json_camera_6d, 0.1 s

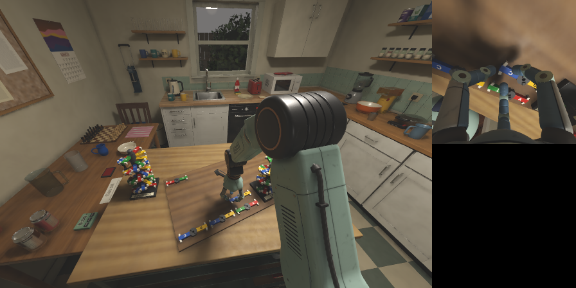R 78 260 714, 0 82 57, 91 -24 35, 33, tips 0 -25 146, 22 12 147, -21 12 146. Base. Head -25 35. Camera 1573, 0 -82 -57
{"arm": {"position": [0.078, 0.260, 0.714], "rotation": [-0.423, -0.512, 0.748, 0.906, -0.242, 0.347], "gripper": 0.033, "thumb": [0.000, -0.025, 0.146], "index": [0.022, 0.012, 0.147], "middle": [-0.021, 0.012, 0.146]}, "base": [0.000, 0.000, 0.000], "head": [-0.436, 0.603]}

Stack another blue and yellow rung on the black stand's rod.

{"arm": {"position": [0.079, 0.262, 0.715], "rotation": [-0.426, -0.515, 0.744, 0.905, -0.242, 0.351], "gripper": 0.033, "thumb": [0.000, -0.025, 0.147], "index": [0.021, 0.012, 0.146], "middle": [-0.021, 0.012, 0.146]}, "base": [0.000, 0.000, 0.000], "head": [-0.433, 0.603]}
